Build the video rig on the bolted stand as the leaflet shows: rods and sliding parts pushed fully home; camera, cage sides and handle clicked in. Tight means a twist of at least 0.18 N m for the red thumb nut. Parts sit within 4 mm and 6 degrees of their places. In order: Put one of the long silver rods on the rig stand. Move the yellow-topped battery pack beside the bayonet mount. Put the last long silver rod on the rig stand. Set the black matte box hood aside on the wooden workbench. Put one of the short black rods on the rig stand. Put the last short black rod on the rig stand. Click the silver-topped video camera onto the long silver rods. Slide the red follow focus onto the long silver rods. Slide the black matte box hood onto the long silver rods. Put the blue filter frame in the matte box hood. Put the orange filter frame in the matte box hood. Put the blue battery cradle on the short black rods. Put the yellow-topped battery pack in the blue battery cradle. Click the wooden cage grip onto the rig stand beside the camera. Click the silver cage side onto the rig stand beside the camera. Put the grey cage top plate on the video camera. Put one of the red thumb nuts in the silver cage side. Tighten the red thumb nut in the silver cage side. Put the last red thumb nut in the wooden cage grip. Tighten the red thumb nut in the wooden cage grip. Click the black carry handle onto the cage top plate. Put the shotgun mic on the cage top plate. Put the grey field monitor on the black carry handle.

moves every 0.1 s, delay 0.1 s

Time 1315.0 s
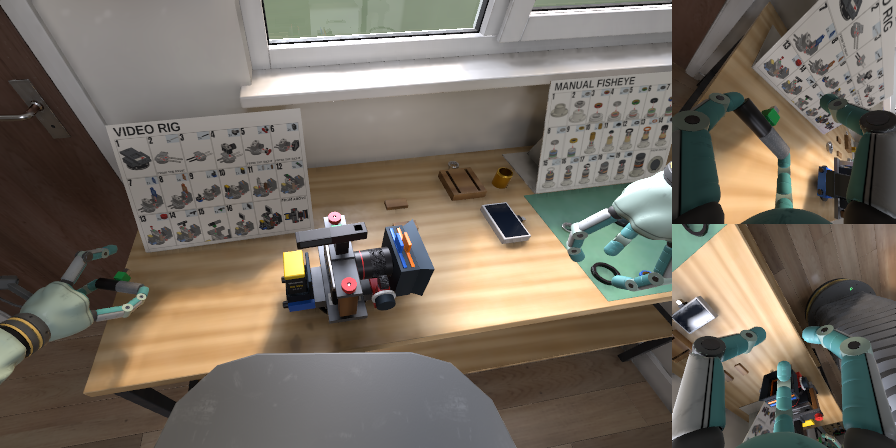C549 R598591311500600500424500435049t500468646i528517647m472516647e641542256 L393625324515545588508411545096t500553646i549471646m451471647e353551230 E499549

B500510488
B500510488
B500510489
B500510489
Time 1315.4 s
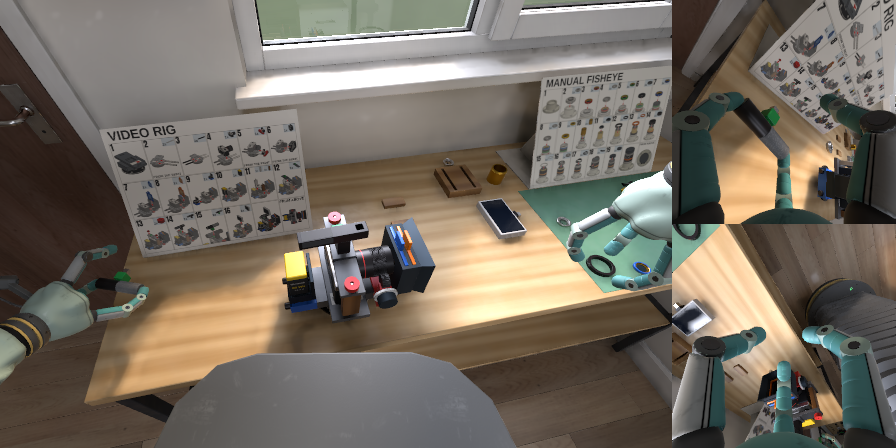C549 R598591311500600500424500435049t500468646i528517647m472516647e641542256 L393625325515545588508411545096t500553646i550471647m451471646e353551230 E499549

Li452508488 B500509490
B500508491
Li452508489 B499507493
Lm547507489 B500506494
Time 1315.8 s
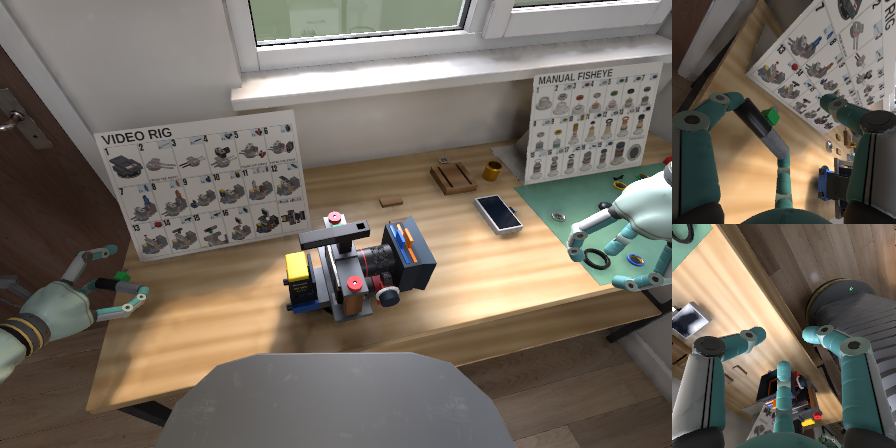C549 R598591311500600500424500435049t500468646i528517647m472516647e641542256 L393625324515545588508411545096t500553646i550471646m451471646e354551230 E499549

B500504495
B500503496
hold
hold
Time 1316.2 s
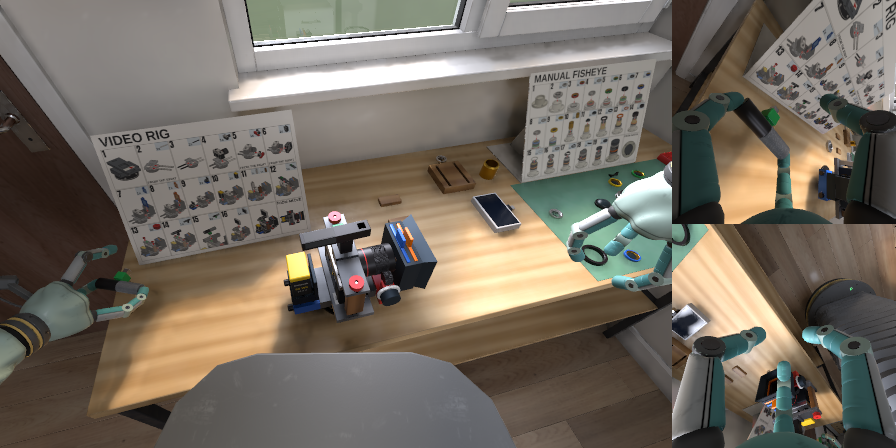C549 R598591311500600500424500435049t500468646i528517647m472516647e641542256 L393625324515545588508411545096t500553646i550471647m451471647e353551230 E499549

Li453508489 B500501499
B500503497
B500505495
Lm547508489 B500506493
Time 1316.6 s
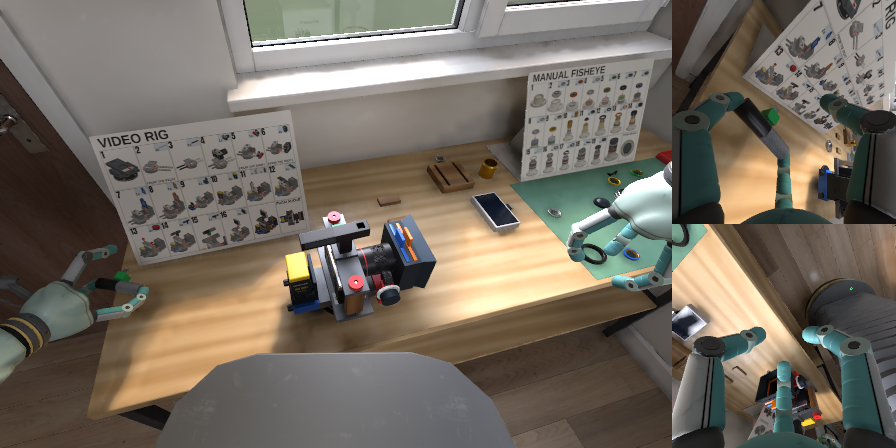C549 R598591311500600500424500435049t500468646i528517647m472516647e641542256 L393624324515545588508411545096t500553646i550471647m451471647e353551230 E499549

B500507492
B500509491
B500510490
B499510489
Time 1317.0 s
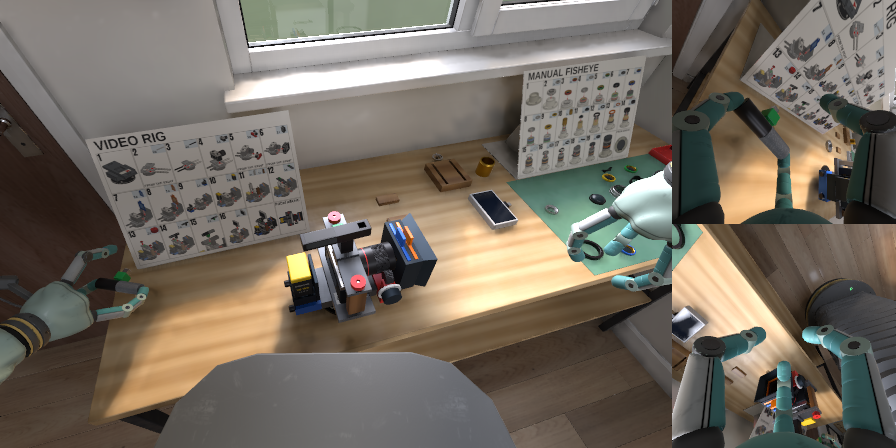C549 R598591311500600500424500435049t500468646i528517647m472516647e641542256 L393625324515545588508411545096t500553646i550471647m451471647e353551230 E499549

B499510488
B500510488
B500510488
Li453509489 B500510489
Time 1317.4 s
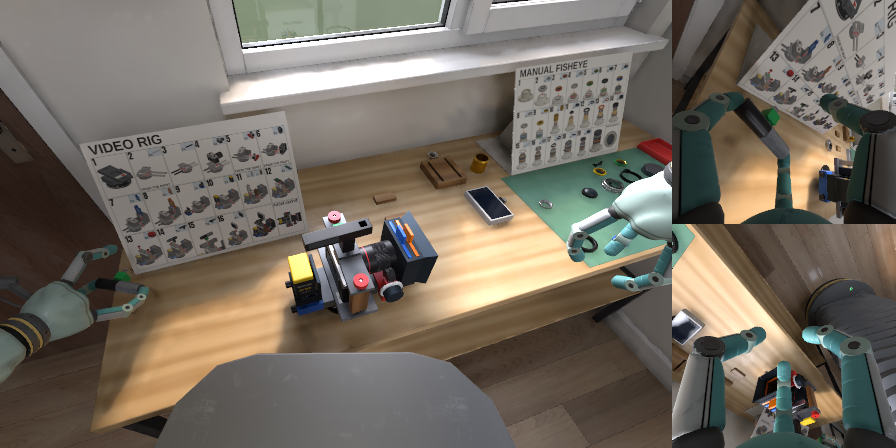C549 R598591311500600500424500435049t500468646i528517647m472516647e641543256 L393624325515545588508411545096t500553646i550471647m451471647e353551230 E499549

B500510489
B500510490
B500509490
B500508491
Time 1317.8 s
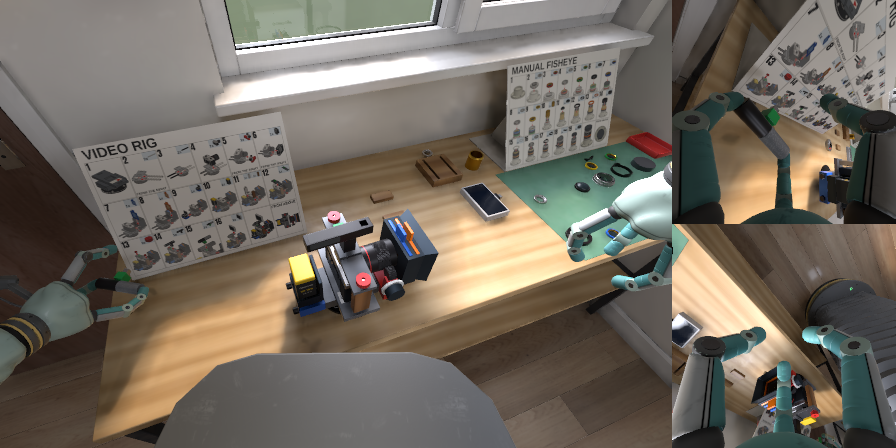C549 R598591311500600500424500435049t500468646i528517647m472516647e641542256 L393625324515545588508411545096t500553646i550471647m451471647e353551230 E499549

B500507492
B500506494
B500504496
B500502497
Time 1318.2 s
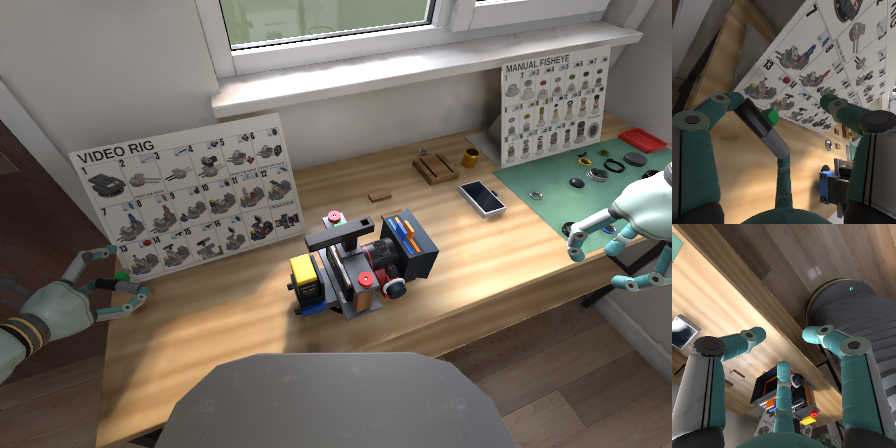C549 R598591311500600500424500435049t500468646i528517647m472516647e641542256 L393625324515545588508411545096t500553646i550471647m451471647e353551230 E499549

hold
B500502498
B499504496
B499507493
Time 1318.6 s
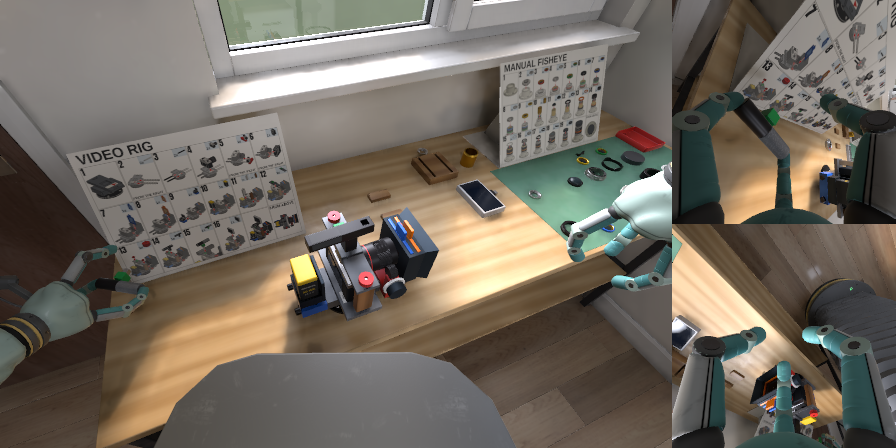C549 R598591311500600500424500435049t500468646i528517647m472516647e641542256 L393624324515545588508411545096t500553646i550471647m451471647e353551230 E499549

B500508491
B500508492
B500505494
hold
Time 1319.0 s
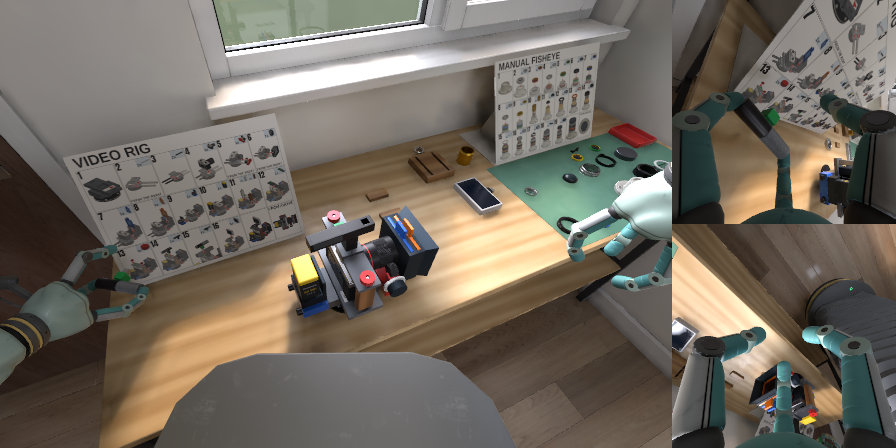C549 R598591311500600500424500435049t500468646i528517647m472516647e641543256 L393625325515545588508411545096t500553646i550471647m451471647e353551230 E499549

Lm547509489
hold
hold
hold
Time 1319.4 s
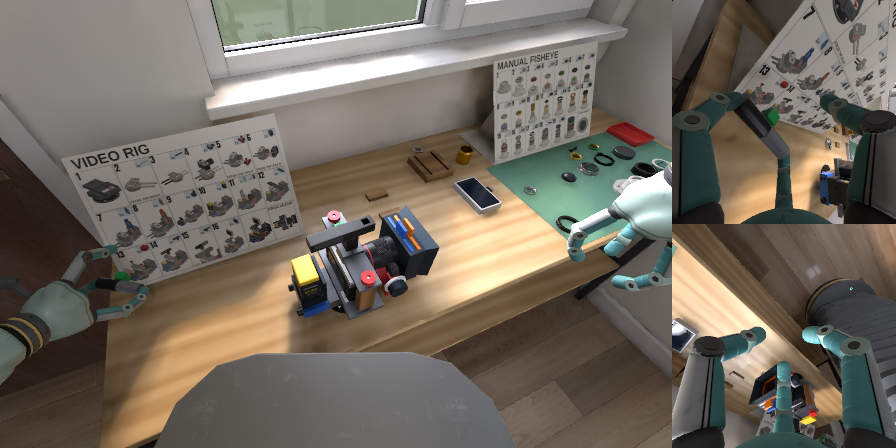C549 R598591311500600500424500435049t500468646i528517647m472516647e641542256 L393624324515545588508411545096t500553646i550471647m451471647e353551230 E499549

hold
hold
hold
hold
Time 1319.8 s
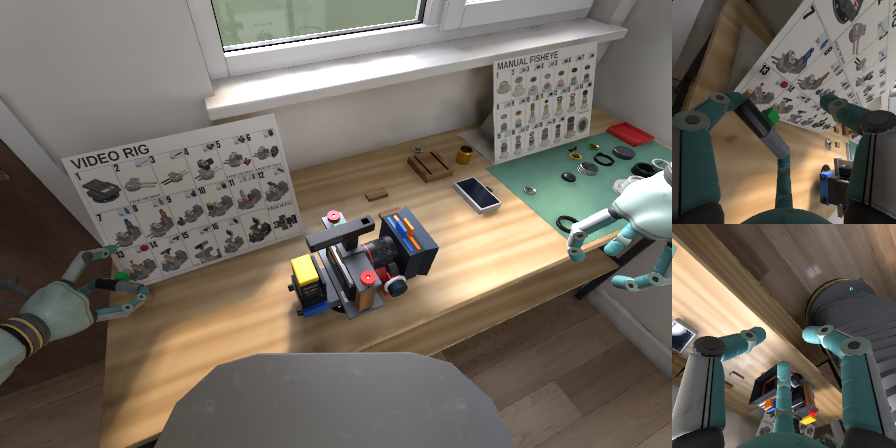C549 R598591311500600500424500435049t500468646i528517647m472516647e641542256 L393625324515545588508411545096t500553646i550471647m451471647e353551230 E499549

hold
hold
hold
Lm546509489
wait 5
Li454510489
hold
hold
L505489504496500499500
L511479508492499497500
L516471511490499496500
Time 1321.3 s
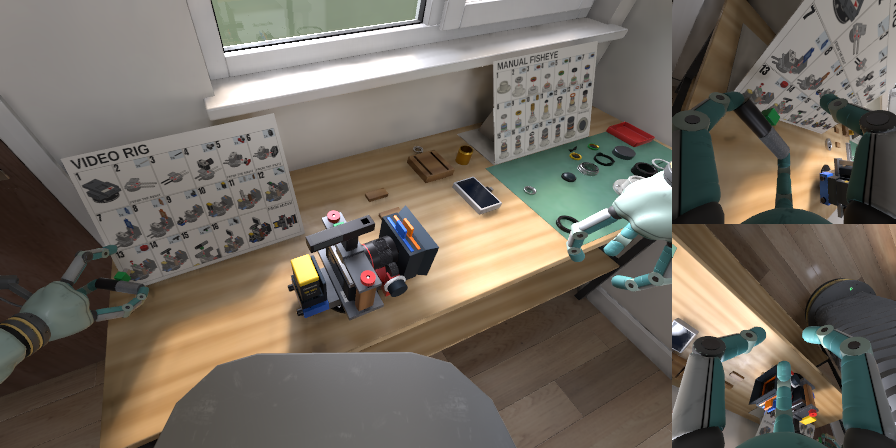C549 R598591311500600500424500435049t500468646i528517647m472516647e641542256 L393624325515546587507411546096t500553646i550471647m451471647e353551230 E499549

L518471511489500496500
L518471511489500496500
L517471511489500496500
L517471511488500496500
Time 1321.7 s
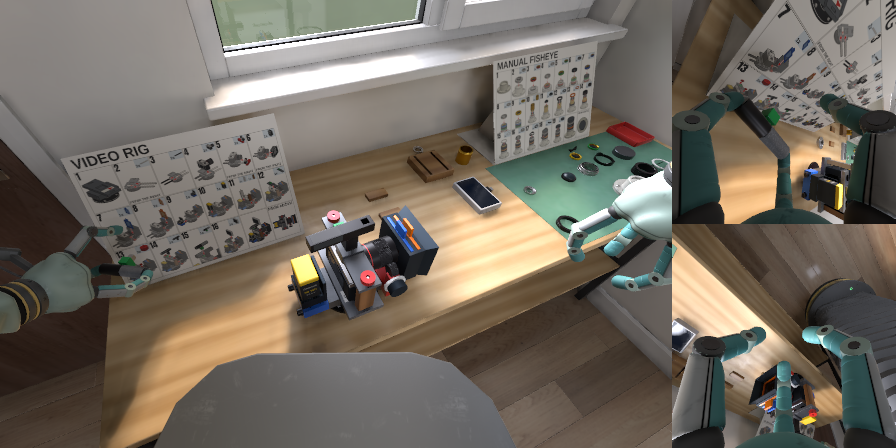C549 R598591311500600500424500435049t500468646i528517647m472516647e641542256 L399615329517556581503418557096t500553646i550471647m451471647e353549230 E499549

L518469512487499496500
L520467513486499496500
L523464514485499496500e504509534
L526459517482498495500e507513546
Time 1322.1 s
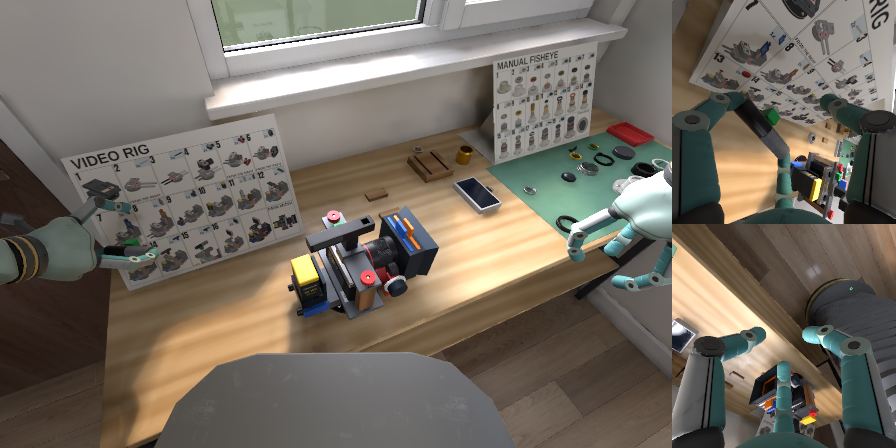C549 R598591311500600500424500435049t500468646i528517647m472516647e641542256 L405604334519567572499427568096t500553646i550471647m451471647e353550236 E499549

L530454519480497495500
L534452521478497494500
L540456520477497495500
L549469517475497496500
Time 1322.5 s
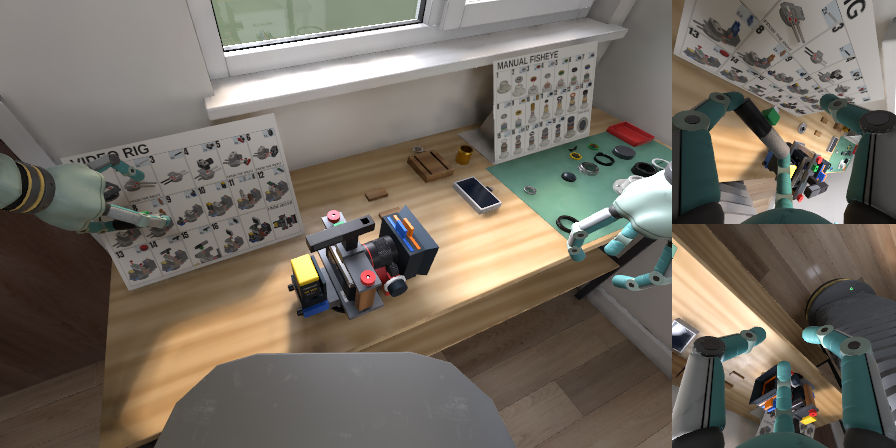C549 R598591311500600500424500435049t500468646i528517647m472516647e641542256 L415590340521580556492444583096t500553646i550471647m451471647e357553254 E499549

L556485513475496497500
L560500509476495498500
L561509507477495499500
L561513506478495499500
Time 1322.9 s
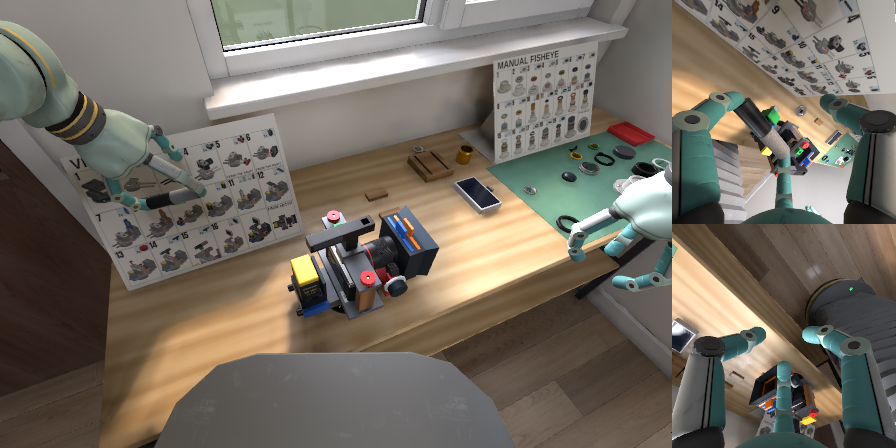C549 R598591311500600500424500435049t500468646i528517647m472516647e641542255 L433583345524592531486472595096t500553646i550471647m451471647e369550281 E499549

L561514506478495499500
L561514506478495500500
L562514506478495500500
L562514506478495501500
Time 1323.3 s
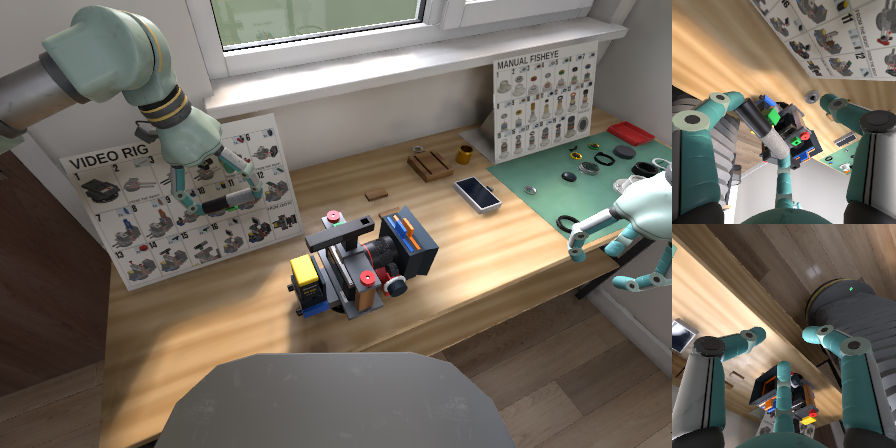C549 R598591310500600500424500435049t500468646i528517647m472516647e641542255 L455589347523597506480499598096t500553646i550471647m451471647e387546301 E499549

L561514506478495501500
L561514506479495502500
L560514506479495503500
L560514506479495504500
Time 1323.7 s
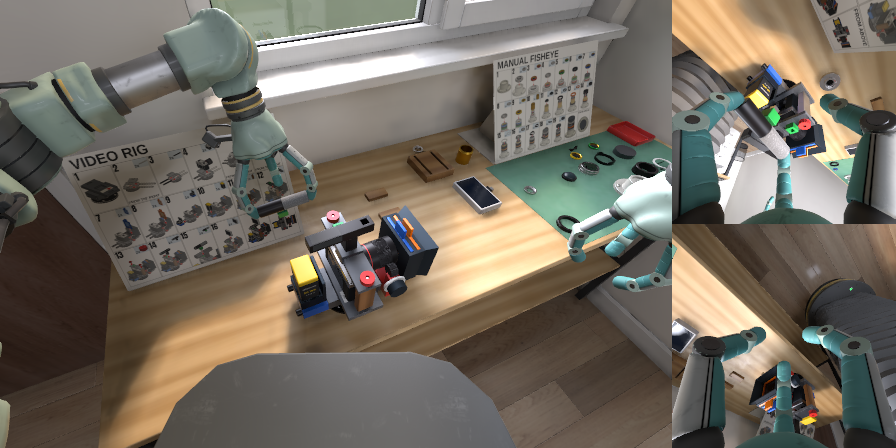C549 R598591310500600500424500435049t500468646i528517647m472516647e641542255 L476594349522596480474525593096t500553646i550471647m451471647e410545314 E499549

L555515505481496503500
L543515504486497502500
L528514502491498502500
L512508500i453509489
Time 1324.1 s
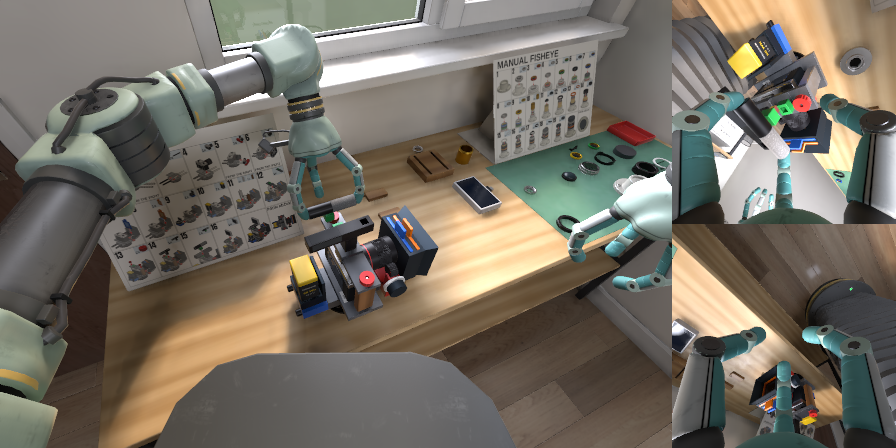C549 R598591310500600500424500435049t500468646i528517647m472516647e640542255 L496599350519589459468545583096t500553646i550471647m451471647e438547321 E499549

L503503498498499500500
hold
hold
hold
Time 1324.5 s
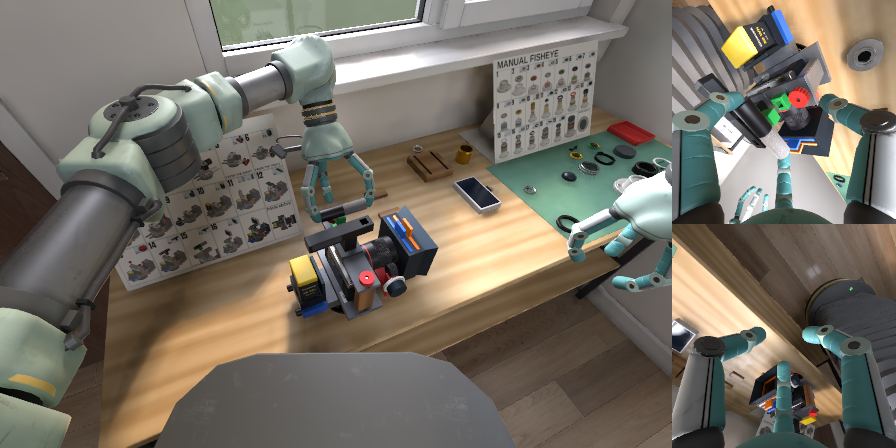C549 R597591310500600500424500435049t500468646i528517647m472516647e640542255 L499602350519587455467549581096t500553646i550471647m451471647e444549321 E499549

L500502499500501500500
L500506500499502500500e514512499
L500509499
L499508499
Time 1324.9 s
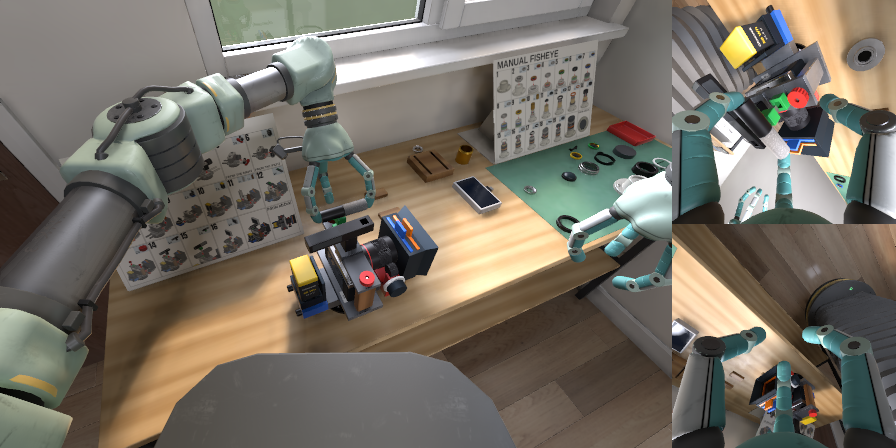C549 R598591310500600500424500435049t500468646i528517647m472516647e640542255 L500603351519587455468549581096t500553646i550471647m451471647e445550321 E499549

hold
hold
hold
L499499498
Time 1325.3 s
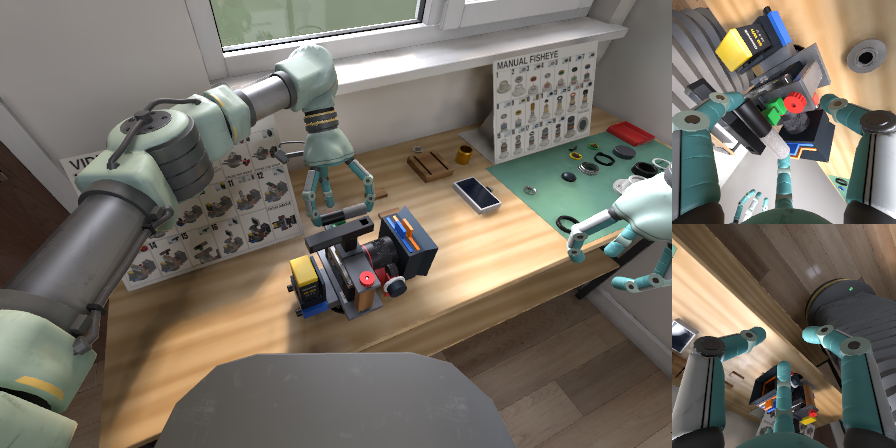C549 R598591310500600500424500435049t500468646i528517647m472516647e641542255 L500605351518587454468550581096t500553646i550471647m451471647e447553321 E499549

L499499498
hold
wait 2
Lm546510489
L499499497
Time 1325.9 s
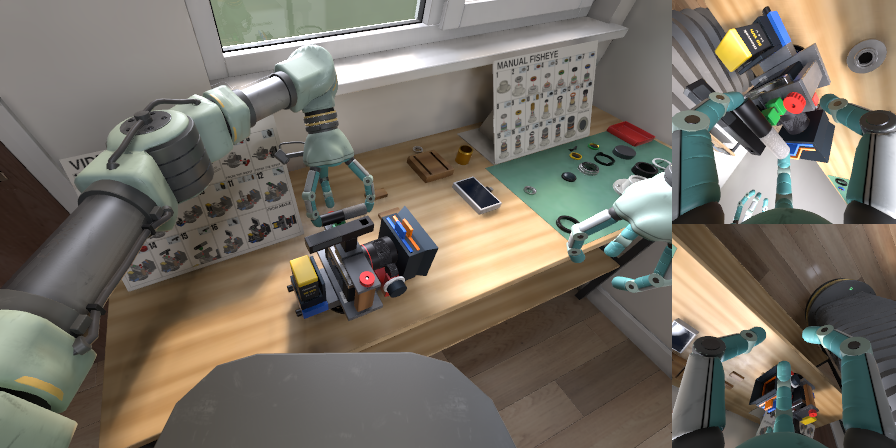C549 R598591310500600500424500435049t500468646i528517647m472516647e640542255 L500606351518587454468549581096t500553646i550471647m451472647e447553321 E499549

hold
Lm546509489
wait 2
L499501498
L499504498
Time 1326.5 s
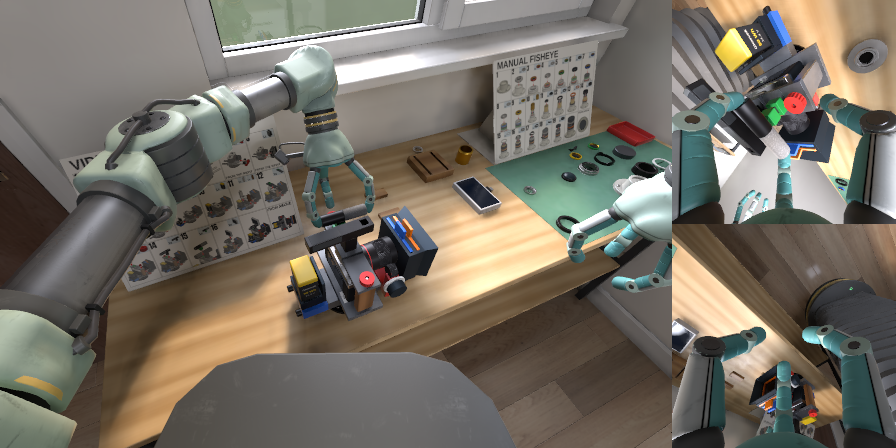C549 R598591310500600500424500435049t500468646i528517647m472516647e640542255 L500606351518587454468549581095t500553646i550471647m451472647e446553321 E499549

L499506498
L499506498
hold
hold
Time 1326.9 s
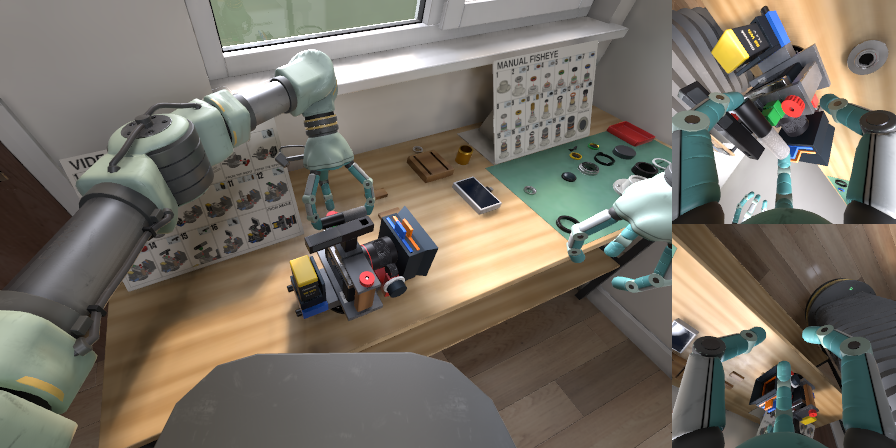C549 R598591310500600500424500435049t500468646i528517647m472516647e640542255 L500607351519587454468550581096t500553646i550471646m451472646e446554321 E499549

L499503498500500500500
hold
hold
Lt500512500i481502500m518502500
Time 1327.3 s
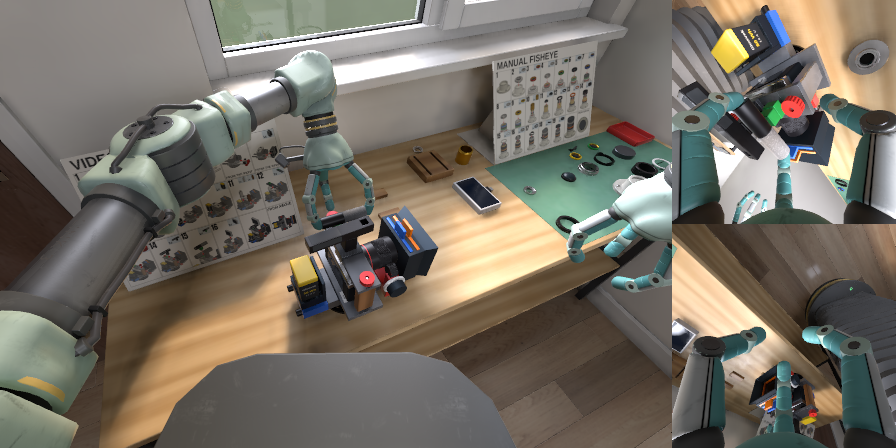C549 R598591310500600500424500435049t500468646i528517647m472516647e640543255 L500608351519587454468550580096t500553646i550471646m451471646e447554321 E499549

Lt500514500i514492499m486492499
Li516490498m484491498
Li519490496m481490496
Li507497499m493497499
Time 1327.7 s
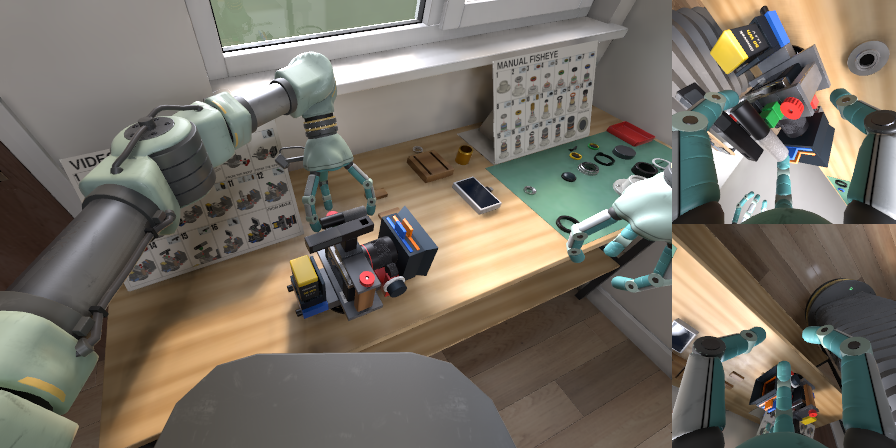C549 R598591310500600500424500435049t500468646i528517647m472516647e640542255 L500608351519587454468550580118t500566646i558465647m442466647e447555321 E499549

Li497503501m503502501
Li492505502m508504502
L499498498
Li496502501m504502501
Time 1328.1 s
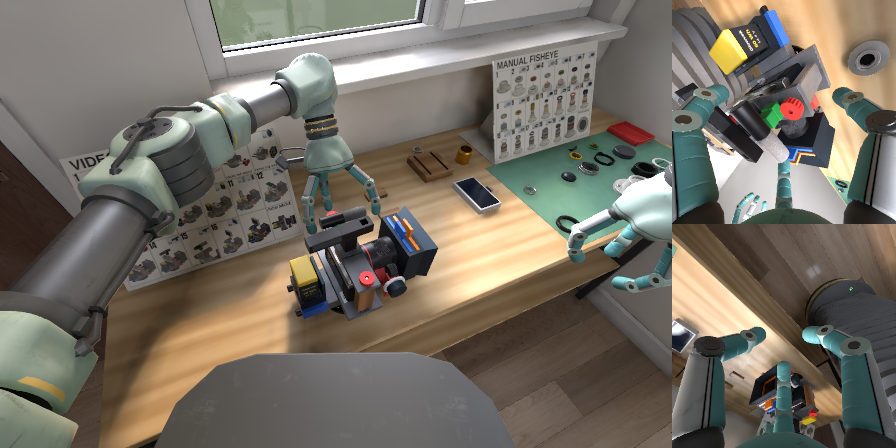C549 R597591310500600500424500435049t500468646i528517647m472516647e640542255 L500608351519587454468550581124t500567646i562464646m438464646e446555321 E499549

hold
hold
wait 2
L497493501
L496486503
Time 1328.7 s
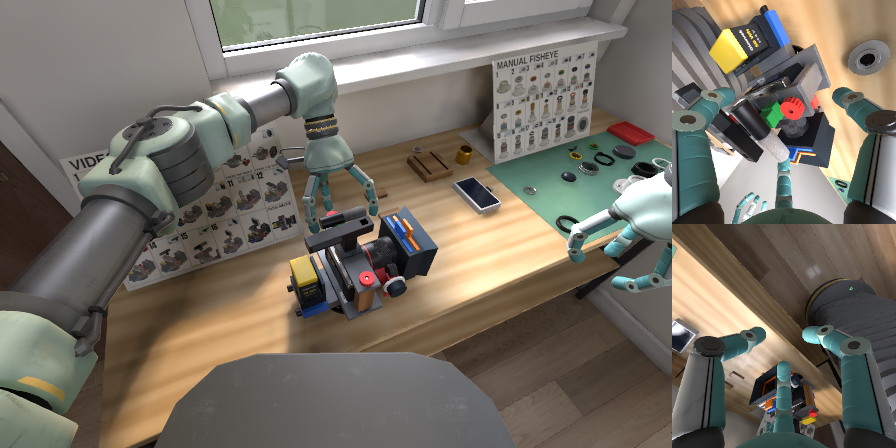C549 R598591310500600500424500435049t500468646i528517647m472516647e640542255 L500608350519587454468550581119t500567646i558466647m442466647e446555321 E499549

L495477508
L494472510
L493470512
L493473510
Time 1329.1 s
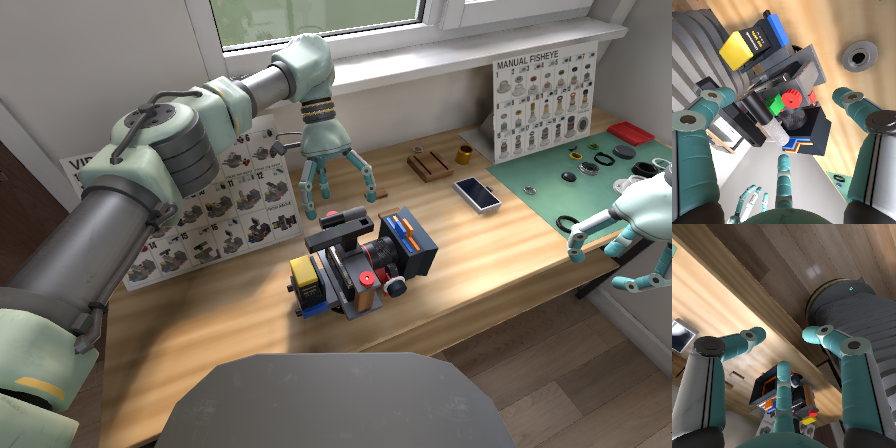C549 R598591310500600500424500435049t500468646i528517647m472516647e640542255 L498601354519587454468550581119t500567646i558466647m442466647e449551321 E499549

L495482506
hold
hold
hold
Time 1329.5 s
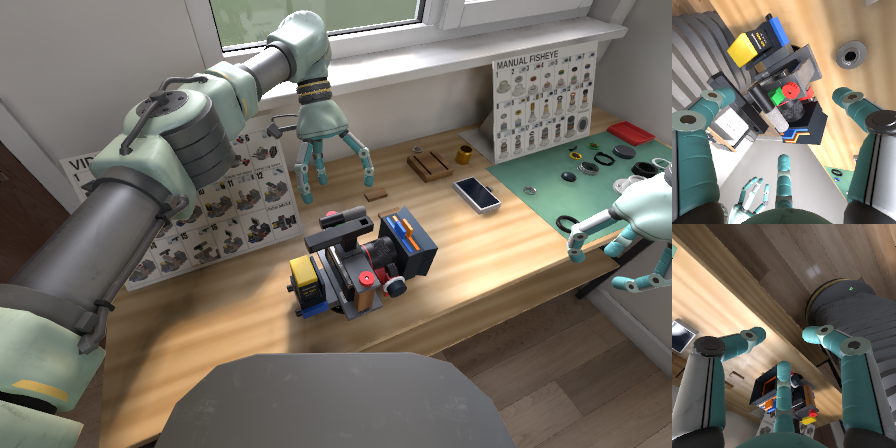C549 R597591310500600500424500435049t500468646i528517647m472516647e640542255 L497595357519587454468550581119t500567646i558466647m442466647e455547320 E499549

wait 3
L498499496
L498499495
hold
hold
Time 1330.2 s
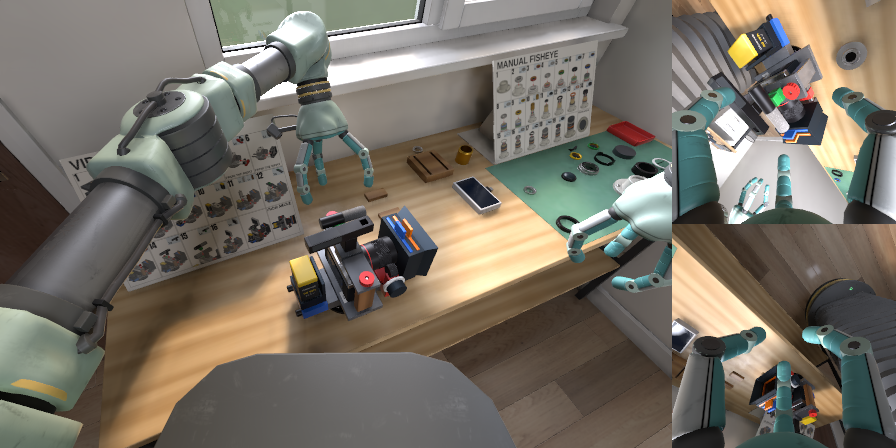C549 R597591310500600500424500435049t500468646i528517647m472516647e640542255 L497596357519587454468550581119t500567646i558466647m442466647e454547320 E499549

hold
hold
L489500493501499501500
Re499500502 L477501487503497502500e457509502
L462502480504495504500
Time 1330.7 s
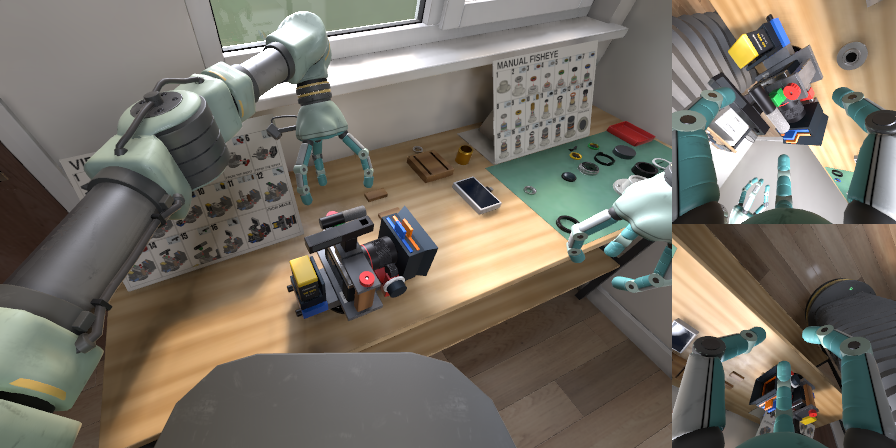C549 R597591310500600500424500435049t500468646i528517647m472516647e640542255 L496596356518587454468549581119t500567646i558466647m442466647e452547320 E499549

L453503475505494505500
L448503472506493505500
L446504470506493506500
L445504470506493506500
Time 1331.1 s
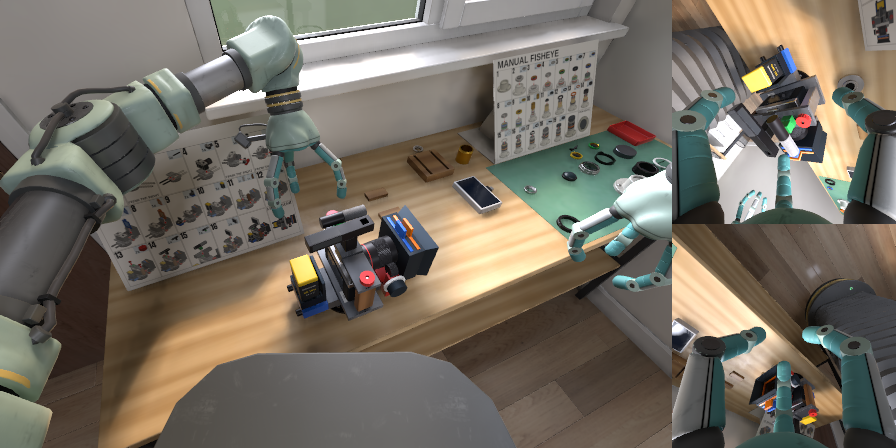C549 R597590310500600500424500435049t500468646i528517647m472516647e641542255 L482597349516591461460542581119t500567646i558466647m442466647e426550319 E499549

L445504470506493506500
L444505471506493505500
L444505471506493505500
L444505471506493505500
